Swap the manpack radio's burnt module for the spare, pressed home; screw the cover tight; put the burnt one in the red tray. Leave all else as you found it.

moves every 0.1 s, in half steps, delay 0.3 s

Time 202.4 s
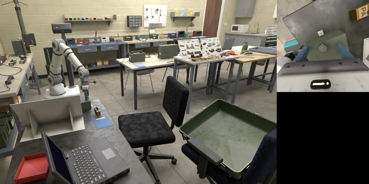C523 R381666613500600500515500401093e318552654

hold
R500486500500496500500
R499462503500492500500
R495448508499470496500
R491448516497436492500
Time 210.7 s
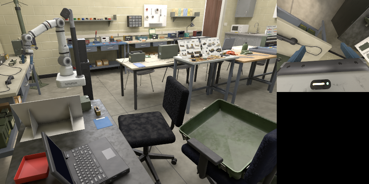C523 R234594654487597477589501454110e287508742

B485500420
B485503427
B487501435
R499500503 B490500441
B491501446
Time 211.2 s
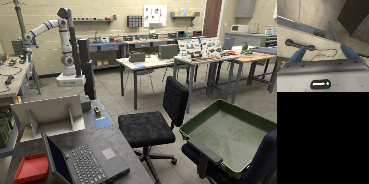C523 R222594674484597480577500436110e295508747

B493501452
R499500498 B494500459
B495501467
R502500495500498500500 B497501474
hold
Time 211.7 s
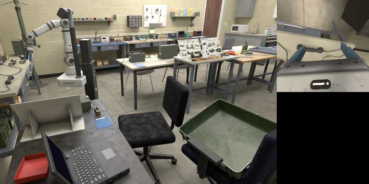C523 R219594686481597482568500427110e300508750

B498501488
B496501493
B493501497
B491501501
R502500499 B488501504
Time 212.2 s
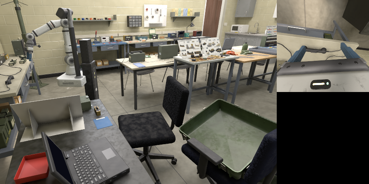C523 R218594690480597483565500424110e302508750

B484501508
B481501513
B478500519
B475500523
B471500526
